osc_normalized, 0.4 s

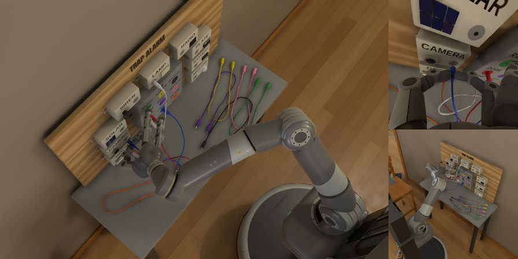R 713 361 168, 84 -9 -54, 10 -94 33, 5, tips 0 -16 159, 30 123 159, 0 12 161, -30 127 155. Base. Camera 234 574 1490, 26 -28 -92, -70 -71 3

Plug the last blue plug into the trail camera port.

[0.056, 0.008, 0.003, 0.000, 0.000, 0.000, 1.00, 0.000, 0.000, 0.000, 0.000, 0.000, 0.000, 0.000, 0.000, 0.000, 0.000, 0.000, 0.000, 0.000, 0.000, 0.000]
